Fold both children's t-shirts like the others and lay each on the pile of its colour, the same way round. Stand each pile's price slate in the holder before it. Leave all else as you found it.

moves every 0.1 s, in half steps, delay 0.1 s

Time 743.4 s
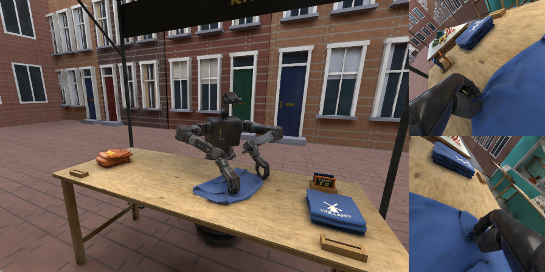C513 R541630481511599493553488416000t516545622i521558626m504556625r488552622l472554609e464567555 L592635530498600493427503568002t517459622i521442625m504442624r488446621l472443609e636575599

R495462495500496500500e500484502 L499496504l500501500
R495460495 L499494504i499509497
R492460497500496500500 L499492504498500500500r500501500
R492458499500496500500 L500490502t500488496i499510497m501504499l500501500
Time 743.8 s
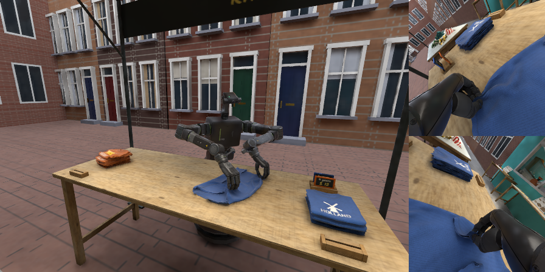C513 R540623480511599493555488417000t516545622i521558626m504556625r488552622l472554609e464564555 L592634530498600492427504569001t516458622i521442625m504443624r488446621l472444609e636575600

R488456498500496500500 L502488502
R488458500500494500500 L502488502498500498500m501505499
R485458504500492500500 L499488504t501487495i500511496r500501500l500501500
R483454506500492500500 L497488506497500495500m500506498
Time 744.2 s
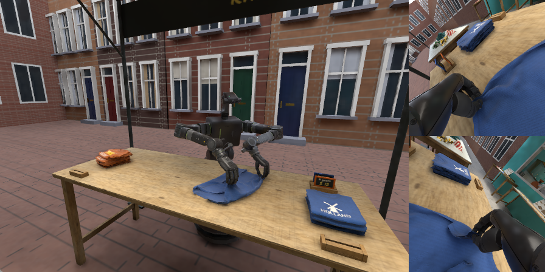C513 R537615480511599493558488419000t516545622i521558626m504556625r488552622l472554609e461563557 L592632530499600491427506569001t517458622i521442625m505443625r488447621l472445609e636574600

R477452507498492500500 L497488508495500495500r500502500l500501500
R475456509498490500500 L495488509
R470464510500490500500 L494490511496500497500
R470470510500490500500e480492511 L494490511497500495500t500486494
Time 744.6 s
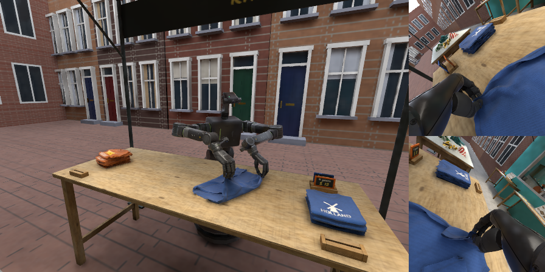C513 R531606481512599494564487424000t516545622i521558626m504556625r488552622l472554609e456561559 L590630531502599488428510568001t517458623i521442625m504444625r488449621l472446609e636573599

R468484514498490500500 L494494513495500495500
R465494519496488499500 L492494513495500495500i499512496
R462506525498488498500 L492496513497500495500
R460512529498488498500 L490494513497500495500l500501500
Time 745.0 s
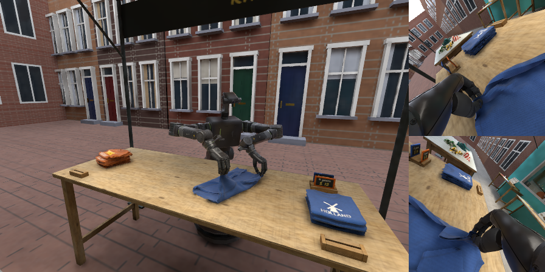C513 R524605484514599493570485430000t516545622i521558626m504556625r488552622l472554609e449562562 L589629534506599485428514568000t517458622i521442625m504444625r488449621l472446609e635572599

R459518533498488500500 L492496513497500495500
R461520533496488499500 L492496515495500495500
R465522531496488499500 L492498515
R470524528498490500500 L492500513496500497500e490494497
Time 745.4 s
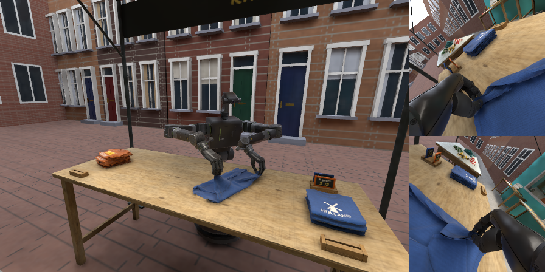C513 R516610490515599491575483436000t516545622i521558626m504556625r488552622l472554609e440567568 L587629536509598482428518567000t517458623i521442626m504444625r488449621l472447609e634572598

R474524525498490500500 L492500511496500497500e490494497
R475526523498492500500 L492500511497500495500
R477530521496492499500 L492502511497500495500
R479530519496492499500 L493502509
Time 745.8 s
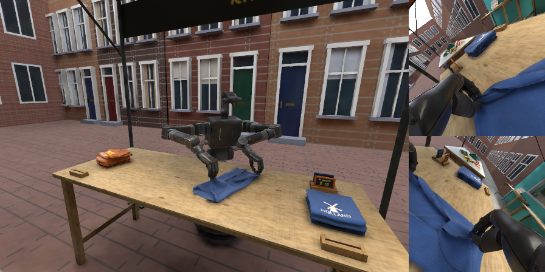C513 R510616494516598490579482441000t516545622i521558626m504556625r488552622l472554609e435570572 L585629537511597480429522567000t517458622i521442626m504444625r488449621l472447609e632572598

R481530520498492500500 L495502509496500497500
R485530518498494500500 L495502509
R488528516498494500500 L497502508498500498500
R488526514498494500500 L497502508498500498500
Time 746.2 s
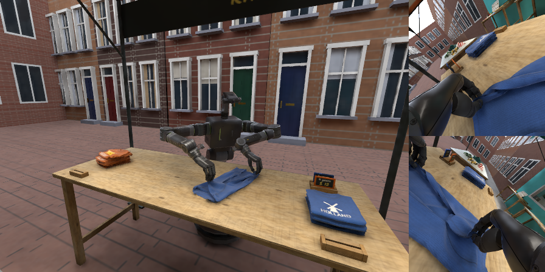C513 R508622497516598490581481445000t516545622i521558626m504556625r488552622l472554609e432573575 L584630539513597478429524567000t517458622i521442626m504444625r488449621l472447609e631572597

R490516511 L497500506498500498500
hold
R501500504
hold
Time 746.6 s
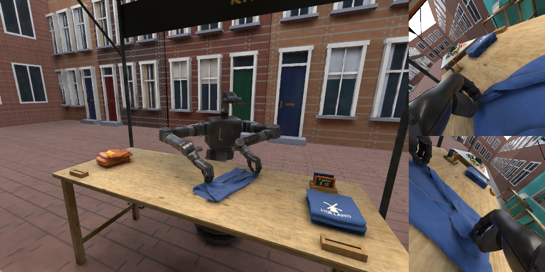C513 R506625498517598489582480446000t516545622i521558626m504556625r488552622l472554609e431574576 L584631539514597478430525566000t517458622i521442626m504444625r488449621l472447609e630572597

hold
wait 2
R497508506500502500500 L499500504
R495516509t501509497i499490497m500497499r500501500l500501500 L497500506502500502500t500489496i499510497m500504498r500499500l500499500
R492518511500502502500t500499500i499496498m500500499r500505500l500505500 L495500509503500505500t499500499i499502498m500498499r500493501l500493500
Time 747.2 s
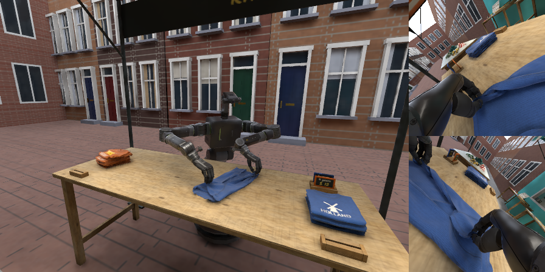C513 R506626499517598490581480445000t516545622i521558626m504556625r488552622l472554609e430574577 L584631539514597478430525566000t517458622i521442626m504444625r488449621l472447609e630573597

R492510511t499491502i500500499m500502500r500507500l500506500 L492500511505500507500t498506502i500499500m500497500r500492500
R493504509t499484502i500507499m500508500r500511500l500511500 L492500513505500507500t498513502i500492500m500491500r500488500l500491500
R495500509t500488503i500504501m500504501r500505500l500505500 L490498513507502507500t499510502i500495501m500496501r500495500
R497496508t500489501i500508500m500507500r500507500l500508500 L488496514507500507500t500510500i500492500m500493500r500492500l500492500
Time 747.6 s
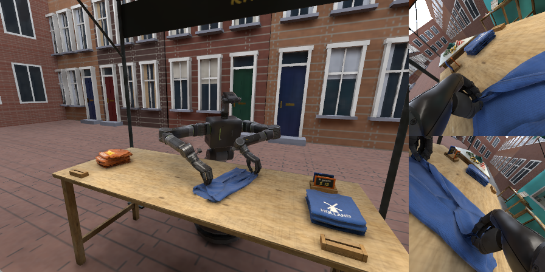C513 R504629500516598489581481445012t515534624i521561625m504561625r488561622l472563609e429575578 L582631541509598481429520567014t515467624i521438626m504438625r488439621l472438609e631573597

R497494508t500497500i500502500m500503500r500503500l500503500 L485496518507500507500t500502500i500499500m500499500r500498500l501496500
R495488507t500493500i500507500m500508500r500508500l500508500 L481494522507500507500t500505500i500495500m500494500r500493500l501492500
R497480506t500499500i500502500m500502500r500503500l500502500 L479490523507500507500t500502500i500498500m500498500r500498500l500497500
R499472504t500494500i500507500m500506500r500507500l500507500 L476488525507500507500t500507500i500493500m500493500r500493500l500493500
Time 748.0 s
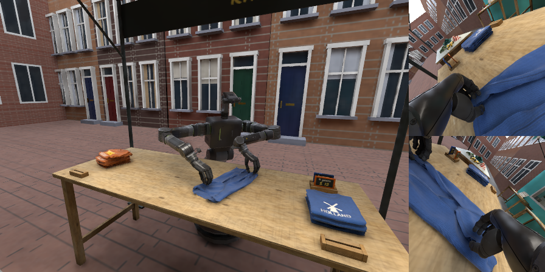C513 R503627501516598489581481445027t515526625i521568625m504568625r488568622l472570609e428574579 L577630545504599487428511568026t515474624i521433626m504432625r488432622l473430610e631574597

R501466504500502500500t500498500i500502500m500501500r500502500l500502500 L476484527505500507500t500501500i500499500m500499500r500499500l500499500e491492495
R503460505502506502500t500493500i500507500m500507500r500507500l500507500e500484500 L485474524505502507500t500506500i500494500m500494500r500494500l500494500e500484500
R507458507503510505500t500498500i500502500m500502500r500502500l500502500 L495464520505506507500t500502500i500498500m500499500r500498500l500498500
R511454508505512507500t500493500i500507500m500507500r500507500l500507500 L502458516507506507500t500507500i500493500m500493500r500493500l500493500
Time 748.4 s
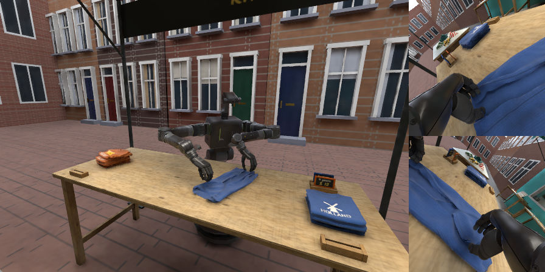C513 R503621502515598490580482443036t515522624i521572625m504572625r488573622l472575609e428572580 L574627549500600491428506569035t515478624i521428626m504428625r488428622l472426610e631571597

R512458512505512507500t500498500i500501500m500502500r500501500l500502500 L502462516507506507500t500502500i500499500m500499500r500499500l500499500
R513458510505512507500t500494500i500506500m500506500r500506500l500506500 L502460514505506505500t500506500i500494500m500494500r500494500l500494500e515464510
R511462510505512507500t500498500i500501500m500501500r500501500l500501500 L502460514505508505500t500502500i500499500m500499500r500499500l500499499e512452512
R512462512507512507500t500495500i500505500m500504500r500505500l500504500 L500458512505508505500t500507500i500493500m500493500r500493500l500493499e510456512
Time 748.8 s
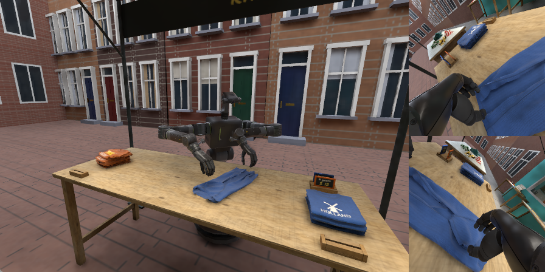C513 R505613503509599492575488435045t515517624i521577625m504577625r488578622l472580610e429569578 L574619552495600495431500573045t515483624i521423626m504423625r488423622l472421610e634565599

R514464514507510507500t500498500i500502500m500501500r500502500l501501500 L503460510505506505500t500502500i500499500m500499500r500499500l500499500
R516466512507510507500t500496500i500504500m500504500r500504500l501504500 L507458509505506505500t500505500i500495500m500495500r500495500l500495500
R516468514507512507500t501498500i500502500m500502500r500502500l500502500 L509458509505508505500t500502500i500499500m500499500r500498500l500499500
R518468515505512507500t501496500i500503500m500504500r500503500l500503500 L509458509503508505500t500504500i500496500m500496500r500496500l500497500
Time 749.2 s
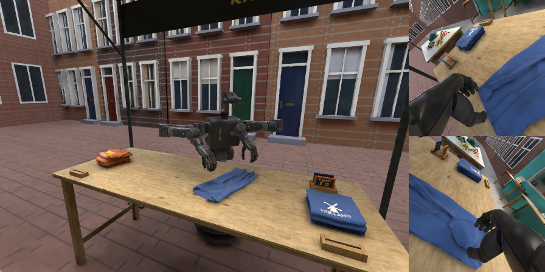C513 R507606505504600497570495429052t514513624i521581625m504580625r488581622l473583610e431565576 L574611554491600499435495576053t515487624i521419626m504419625r487419622l472416609e637560602

R520468517505512507500t500498500m500502500 L509458509504508503500t501502500i500498500m500498500r500498500
R520470517507512507500t500497500i500503500m500503500r500503500l500503500 L509458507506508503500t501502500i500497500m500497500r500498500l500498500
R518472517507510507500 L509460505505506505500
R512482512503506505500 L508474503t500501500
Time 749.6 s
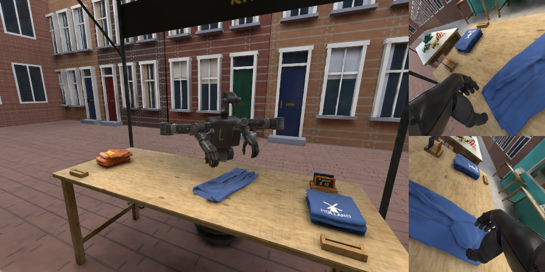C513 R511600509499600502563502423059t515510625i521584625m504584625r488585622l472587610e434562574 L576602556489599504440490579059t515490624i521416626m504416625r487416622l472414609e640557604

hold
L502498502500502500500
hold
hold
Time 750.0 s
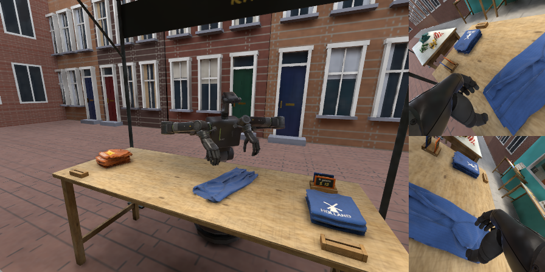C513 R512599509498600502563503422060t515510625i521584625m504584625r488585622l472587610e435561573 L576601556488599504441490580060t515491624i521416626m504416625r487416622l472414609e640557605

hold
hold
hold
B501503495
B502508487
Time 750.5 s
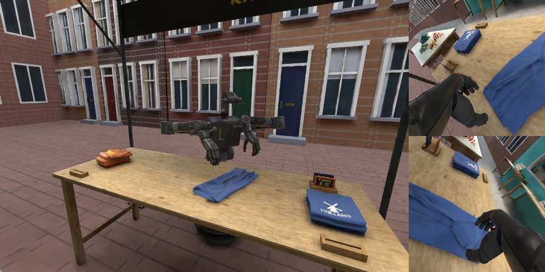C513 R511599510498600502562503422060t515510625i521584625m504584625r488585622l472587610e435561574 L576601555488599504441490580060t515491624i521416626m504416625r487416622l472414609e640557604

B504515477
B506521467
B508527457
B510532449
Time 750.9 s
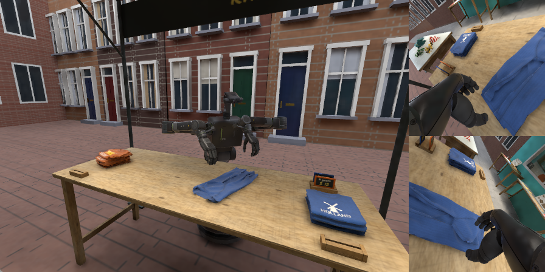C513 R506599513498600502555503417060t515510625i521584625m504584625r488585622l472587610e436561584 L575601553488599505449490585060t515491624i521416626m504416625r487416622l472414609e643557596

B512536442
B513540436
B515544428
B516547423
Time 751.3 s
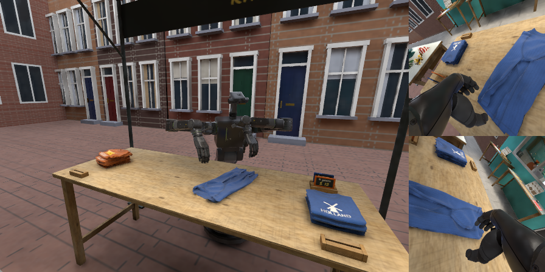C513 R496599522499600502538503408060t515510625i521584625m504584625r488585622l472587610e440561604 L570601548490599507466490593060t515491624i521416626m504416625r487416622l472414609e646557577

B517549421
B517551418
B517551418
B518551417
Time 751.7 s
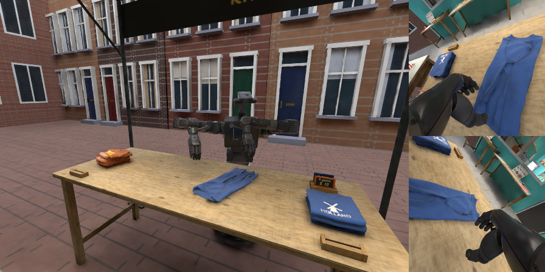C513 R485599537500600503513503401060t515510625i521584625m504584625r488585622l472587610e451561628 L564601543492599510491490599060t515491624i521416626m504415625r487416622l472414609e644557554

B518552416
B517550419
B516548423
B515545428
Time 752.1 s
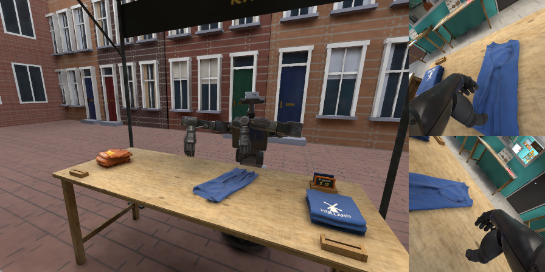C513 R479599552500600503489503401060t515510625i521584625m504584625r488585622l472587610e467561650 L557601540494599511515490598060t515491624i521416626m504415625r487416622l472414609e637557532

B514542432
B512536441
B510532448
B509528455
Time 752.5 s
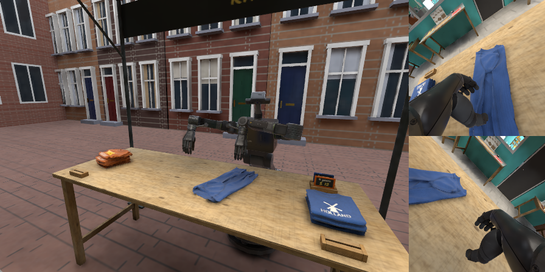C513 R476599564501600503473503404060t515510625i521584625m504584625r488585622l472587610e482561663 L551601538496599512531490594060t515491624i521416626m504415625r487416622l472414609e629557516

B507523464
B505517473
B503510483
hold
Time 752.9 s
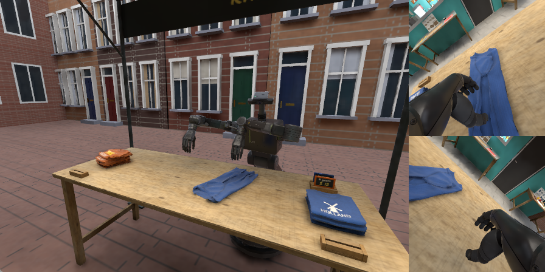C513 R476599569501600503466503406060t515510625i521584625m504584625r488585622l472587610e490561668 L549601538497599512538490592060t515491624i521416626m504415625r487416622l472414609e624557509

hold
hold
hold
hold
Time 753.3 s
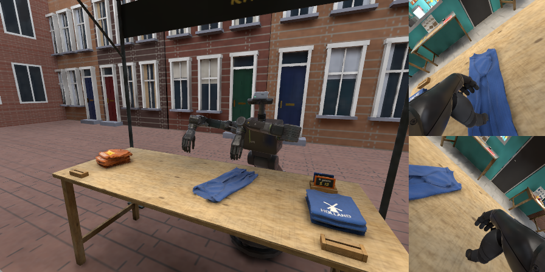C513 R475599569501600503466503406060t515510625i521584625m504584625r488585622l472587610e490561668 L548601538497599512538490592060t515491624i521416626m504415625r487416622l472414609e623557509

hold
hold
hold
R506498489500502500500 L502494486500504502500
R508496473498504498500 L504490470500508502500
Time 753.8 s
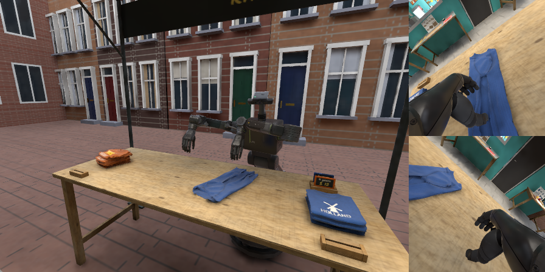C513 R476599569501600503466503406060t515510625i521584625m504584625r488585622l472587610e490561668 L548600538497599512539490592060t515491624i521416626m504416625r487416622l472414609e624557509

R511496461498504498500 L506488456499510504500
R512496457498506498500 L505488452499512504500
R514498456498506498500 L503488450499512504500
R513498451498506498500 L503488448501514504500
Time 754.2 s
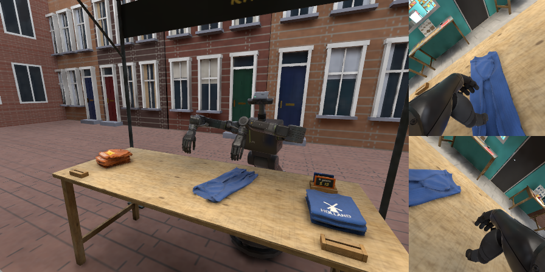C513 R477599561503600502463503407060t515510625i521584625m504584625r488585622l472587610e489560660 L549599529496599512545491589060t515491624i521416626m504415625r487416622l472414609e631558506

R513498449498506498500 L502490444501514506500
R516496446496508497500 L502492442499516506500
R518496442496508497500 L504494442499516506500
R520498442497508495500e504486442 L504494442499518506500
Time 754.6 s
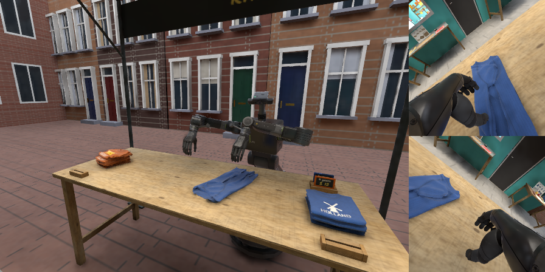C513 R480599549505600500458502409060t515510625i521584625m504584625r488585622l472587610e489558650 L549597516494599513556492583060t515491624i521416626m504415625r487416622l472414609e639561503

R520498442499510496500 L502494442499518506500
R520496440496510497500 L502496442499518506500
R522498441496508497500 L500500445499514506500e523510495
R522498443497508495500 L497502449499512506500
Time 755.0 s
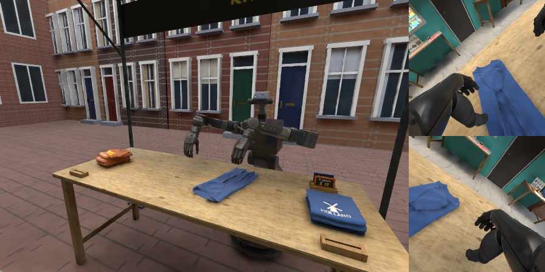C513 R484599538508600498453502412060t515510625i521584625m504584625r488585622l472587610e490556638 L549597506492599514565494576060t515491624i521416626m504415625r487416622l472414609e645564501

R522496443497510495500 L489502450499510506500
R522500443494510497500 L480508453499508506500
R522506444494508497500 L470512455499506506500
R521510448492506497500 L463516459497506506500
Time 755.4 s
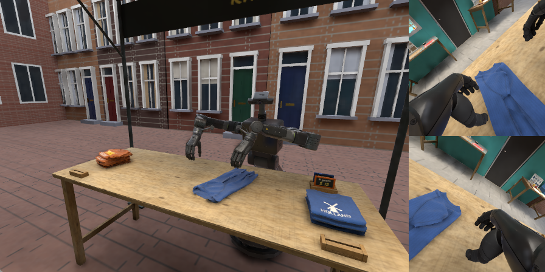C513 R489600524511599494447501415060t515510625i521584625m504584625r488585622l472587610e493556627 L544599494489598514571497571060t515491624i521416626m504415625r487416622l472414609e645567501

R523512451492506497500 L459518460497506506500
R525518453492508499500e516502460 L457520464497506506500
R524520455494508499500 L454520467497506508500
R522518459494506499500 L456522472
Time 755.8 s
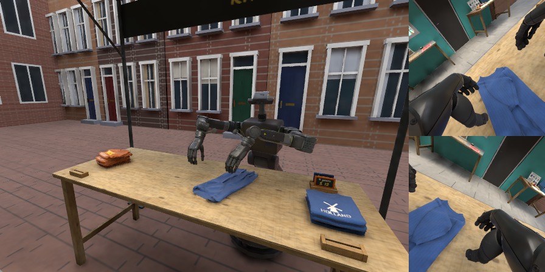C513 R493603514512599489443498418060t515510625i521584625m504584625r488585622l472587610e496557619 L535603486486598513574501567060t515491624i521416626m504415625r487416622l472414609e638570502

R519522462494506497500 L457522476499504506500
R519520466494506497500 L459520478499504506500
R518516472494504499500 L462518483497504504500
R517512476494504499500 L470514486497504504500
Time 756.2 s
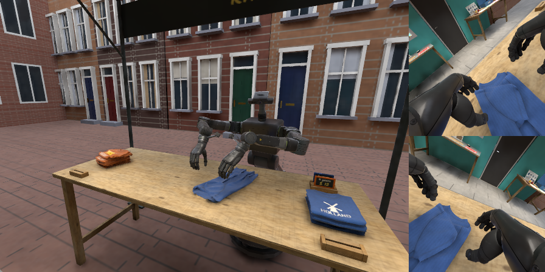C513 R497608506513598485440496420060t515510625i521584625m504584625r488585622l472587610e499559613 L526608481484598513576503565060t515491624i521416626m504415625r487416622l472414609e630574505

L483508494
R505500497
hold
R502498502
